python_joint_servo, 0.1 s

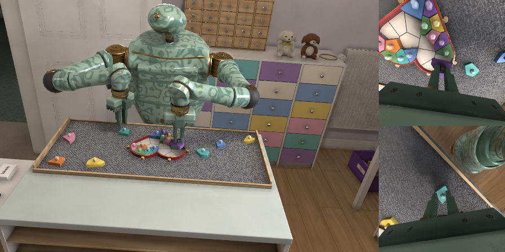R joints 92 45 -71 132 139 -130 -103, 387 -166 58, 0 0 -100, -83 56 0, 20. L joints 98 22 -75 95 134 -130 -55, 513 76 74, 0 0 -100, -10 100 0, 13. Torso joints 236. Base. Camera 1533 108 734, -86 1 -51, -3 100 6
right.servo_j([1.599, 0.789, -1.233, 2.296, 2.426, -2.271, -1.804])
right.gripper.move(0.020)
left.servo_j([1.708, 0.385, -1.310, 1.656, 2.335, -2.276, -0.964])
left.gripper.move(0.013)
torso.move(0.236)
base.move(0.000, 0.000, 0.000)

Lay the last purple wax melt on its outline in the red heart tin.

right.servo_j([1.596, 0.787, -1.235, 2.293, 2.421, -2.271, -1.805])
left.servo_j([1.705, 0.385, -1.311, 1.657, 2.330, -2.273, -0.961])
left.gripper.move(0.009)
